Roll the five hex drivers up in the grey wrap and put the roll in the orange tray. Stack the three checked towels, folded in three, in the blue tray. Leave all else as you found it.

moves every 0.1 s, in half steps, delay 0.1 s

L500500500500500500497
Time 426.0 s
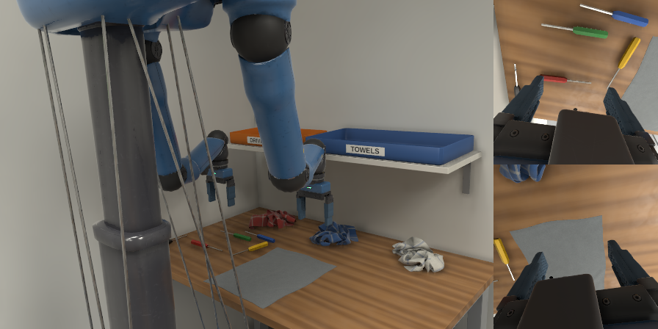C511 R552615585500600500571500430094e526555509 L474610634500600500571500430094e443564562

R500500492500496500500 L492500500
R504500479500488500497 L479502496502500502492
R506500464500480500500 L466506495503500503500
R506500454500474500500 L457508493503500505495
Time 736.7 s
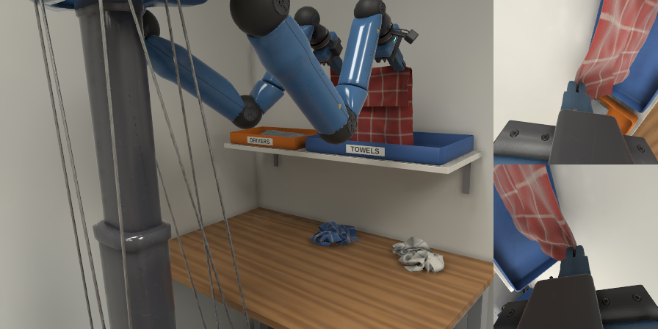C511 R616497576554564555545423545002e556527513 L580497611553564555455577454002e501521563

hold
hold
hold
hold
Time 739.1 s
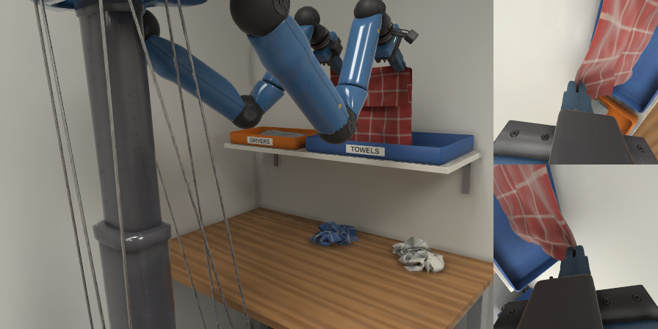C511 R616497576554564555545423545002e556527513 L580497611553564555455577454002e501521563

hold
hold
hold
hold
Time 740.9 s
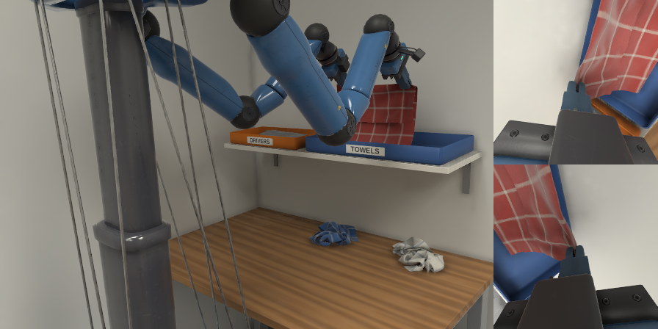C511 R624511583551569552548427549002e556528513 L588511618551569552452572451002e500522567

R524534525 L524532523
R524534523498500502500 L524532525498500502500
R524534523 L524534525
R524532523498500500500 L522532524498500500500
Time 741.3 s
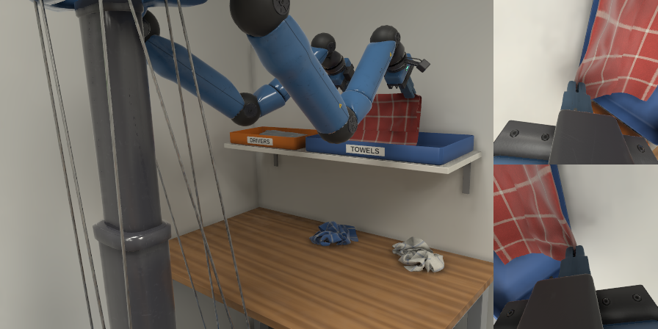C511 R630520590550570551550429550002e557526514 L594520625549571551450571450002e501519570

R522530524497500503500 L522530524496500501500
R520528524 L521528522497500503500
R522528524498500502500 L521530522
R521530522497500503500 L521530522498500502500
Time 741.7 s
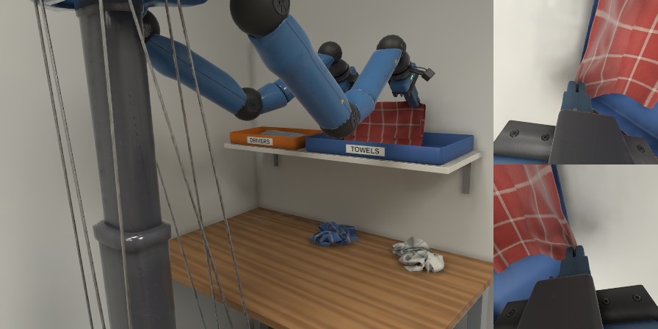C511 R635526594549572550551431551002e558524515 L598526630548572549449569448002e503516572

R521528520 L521526522497500503500
R516522517498500500500 L516520517
R511514512 L511516512
R503506505
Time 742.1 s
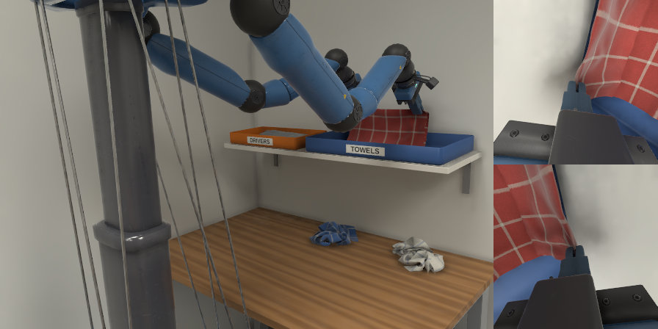C511 R640532599547574548552432553002e561520518 L603532634547574548448567447002e505511574

R500500500500500502500
hold
hold
L500500500498500502500
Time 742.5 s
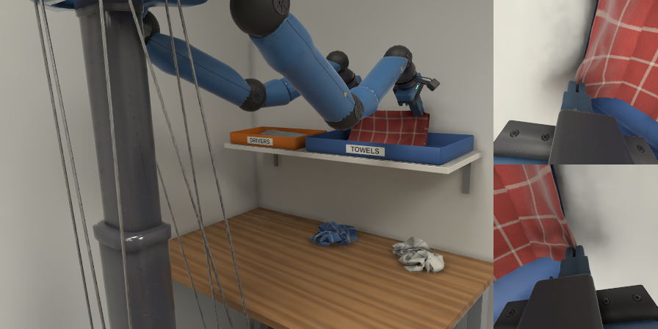C511 R640533600547574548552433553002e561520518 L604533635547574548448567447002e506510575

L500500500
R500500500 L500498500500500500500
R500500500
hold
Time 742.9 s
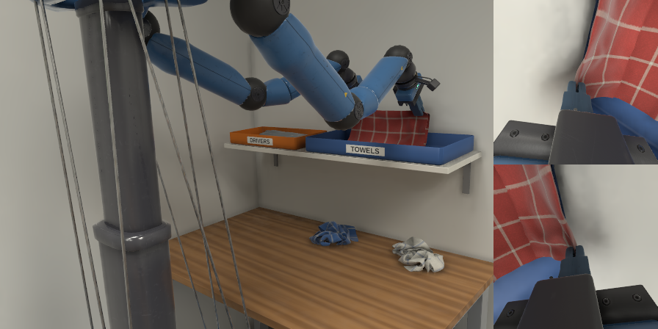C511 R640533600547574548552433553002e561520518 L604533635546575548448567447002e506509575

hold
hold
hold
R492486492500500498500 L492486493
R484472483502500498500 L484472485502500498500
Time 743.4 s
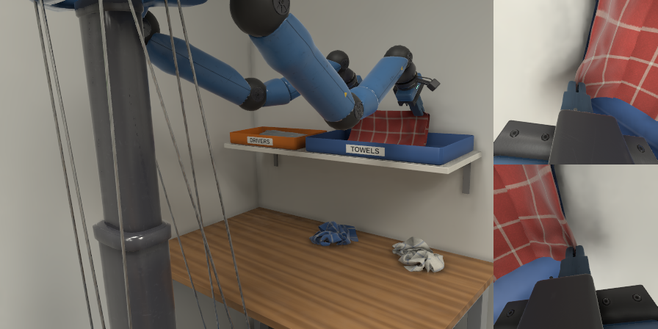C511 R640533600547574548552433553002e561520518 L604533635547574548448567447002e506509575

R476458475503500497500 L476458475503500497500
R468448468503500497500 L468450466503500497500
R466444465503500497500 L465444463503500497500
R465444463503500495500 L466442465505500495500
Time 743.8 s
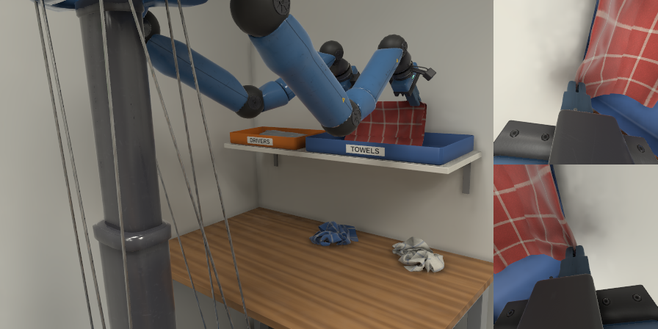C511 R635523594549571550550430551002e559523516 L598523629549572549450569449002e503515572

R465442463505500495500 L466442465505500495500
R463442463505500495500 L463442463505500495500
R463442461505500495500 L463442461505500495500
R460440460505500495500 L462440459507498494500
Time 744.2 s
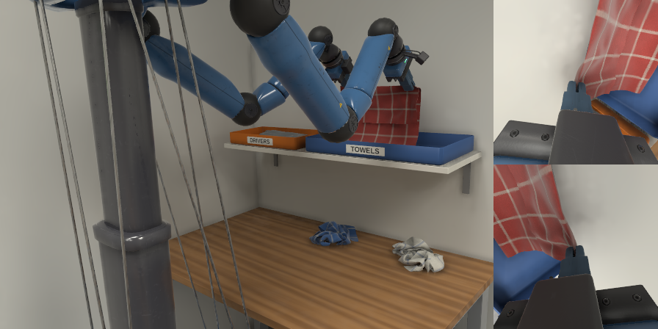C511 R626510586552567553547426548002e557527514 L590510621552568552453574452002e501520568

R462442459507500494500 L462442459507498494500
R463444461509500494500 L461444462507500494500
R463446463508500492500 L463446463508500492500
R466450465508500492500 L466450465510500492500
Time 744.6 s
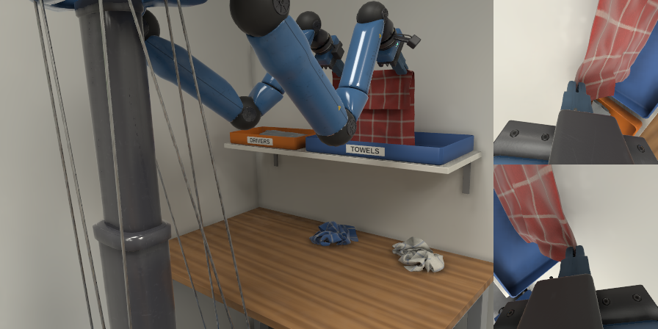C511 R618498577555561557543421543002e556528512 L581497612555562556457579456002e500522564

R473460471507500492500 L473460471509500494500
R481472480505500495500 L481472480505500495500
R490486492 L490486492
L500496498
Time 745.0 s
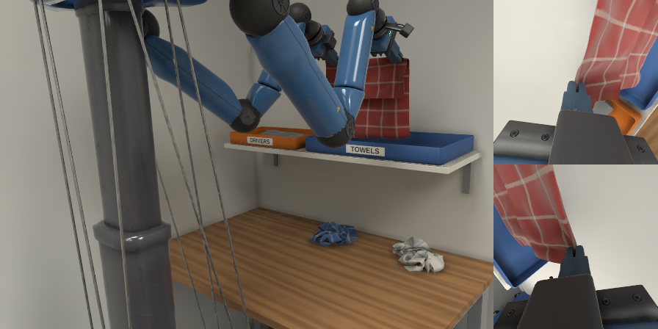C511 R612490571558556559539417540002e555529512 L576490606558556559461583460002e500524560

hold
hold
hold
R500498498
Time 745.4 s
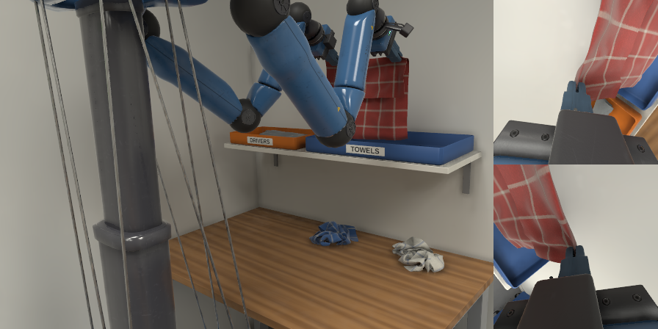C511 R612490572558556559539417540002e555529512 L576490607558556559461583460002e500524560

R499498496
R499498496
L500500498
hold
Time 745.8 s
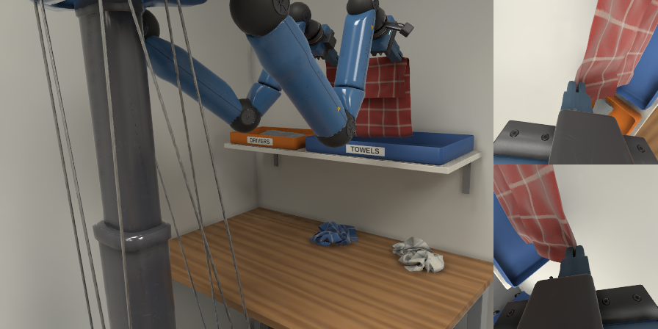C511 R612490571558556559539417540002e555529512 L576490606558556559461583460002e500524560

hold
hold
hold
hold
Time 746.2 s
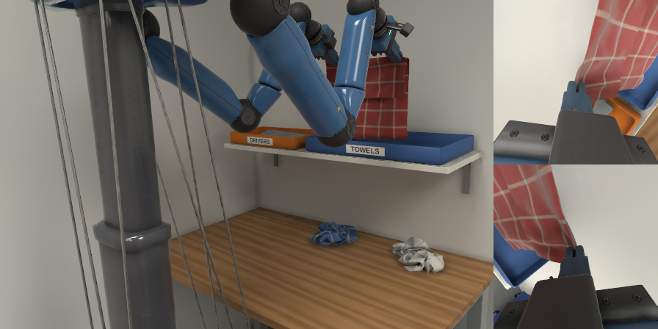C511 R612490571558556559539417540002e555529512 L576490606558556559461583460002e500524560

hold
hold
hold
hold
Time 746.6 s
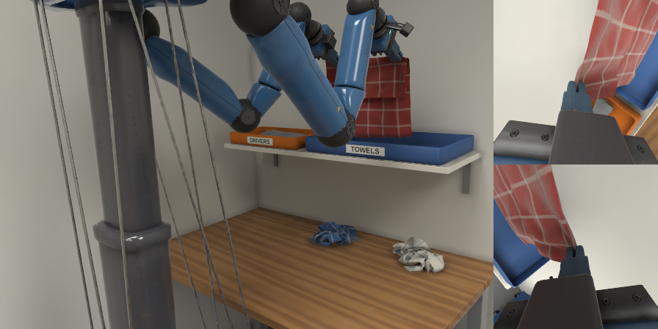C511 R612490571558556559539417540002e555529512 L576490606558556559461583460002e500524560

hold
hold
hold
hold
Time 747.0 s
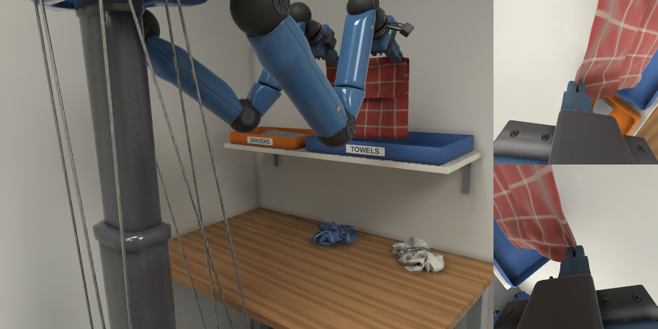C511 R612490571558556559539417540002e555529512 L576490606558556559461583460002e500524560

hold
hold
hold
hold
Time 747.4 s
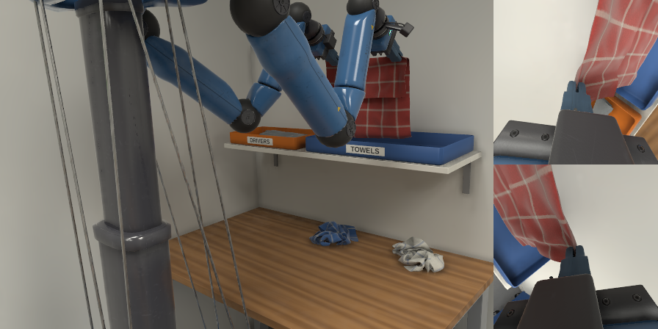C511 R612490571558556559539417540002e555529512 L576490606558556559461583460002e500524560

hold
hold
hold
hold
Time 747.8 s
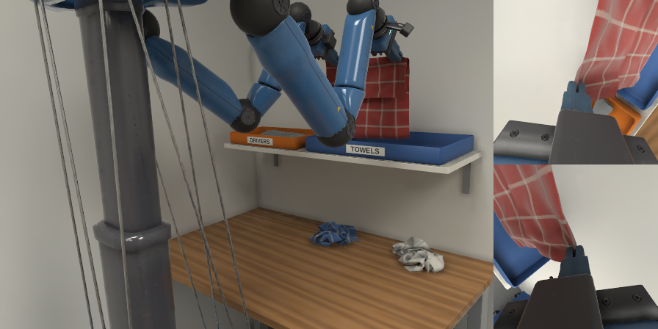C511 R612490571558556559539417540002e555529512 L576490606558556559461583460002e500524560

hold
hold
hold
hold
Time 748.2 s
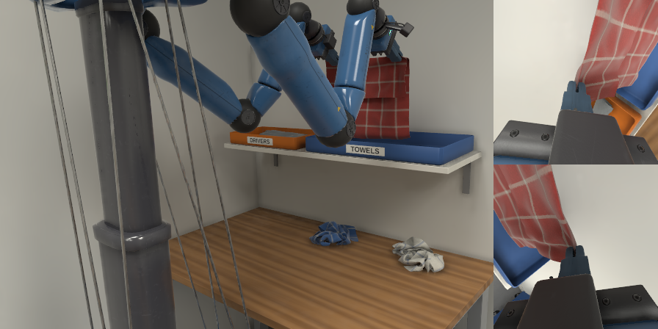C511 R612490571558556559539417540002e555529512 L576490606558556559461583460002e500524560

hold
hold
hold
hold
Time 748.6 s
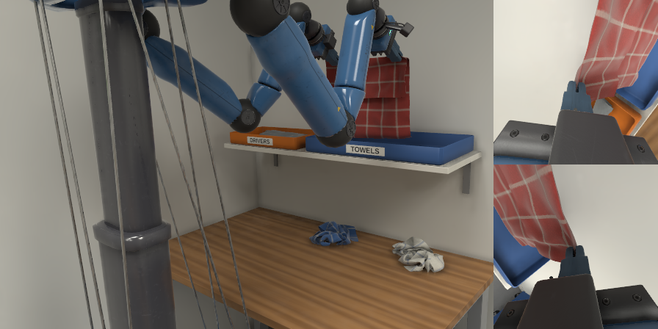C511 R612490571558556559539417540002e555529512 L576490606558556559461583460002e500524560

hold
hold
hold
hold
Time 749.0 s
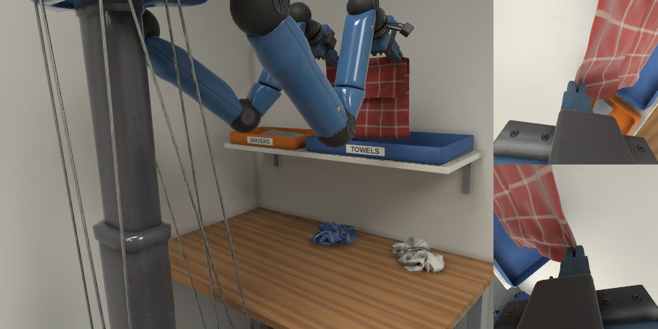C511 R612490571558556559539417540002e555529512 L576490606558556559461583460002e500524560

hold
hold
hold
hold
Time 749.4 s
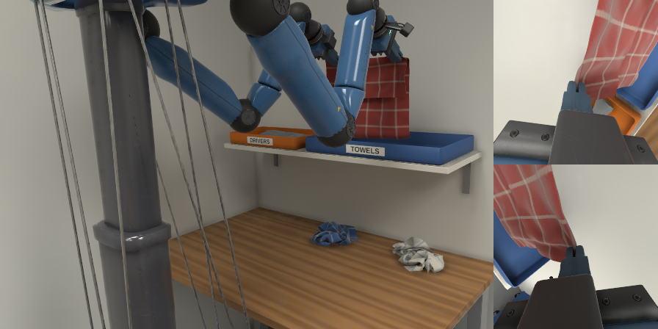C511 R612490571558556559539417540002e555529512 L576490606558556559461583460002e500524560

hold
hold
hold
R484496485503500497500 L487496487503500497500
R471494472507500494500 L471494472507500494500
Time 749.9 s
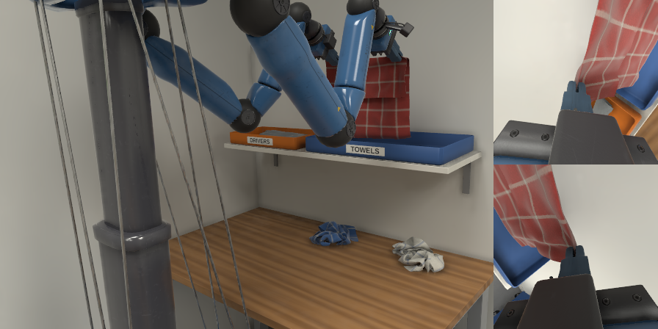C511 R612490571558556559539417540002e554530511 L576490606558556559461583460002e499525559

R463494461508500492500 L460494460508500492500
R457496454508500490500 L457496454508500492500
R460506456507500492500 L460506458507498494500
R466520465 L466520467503498497500
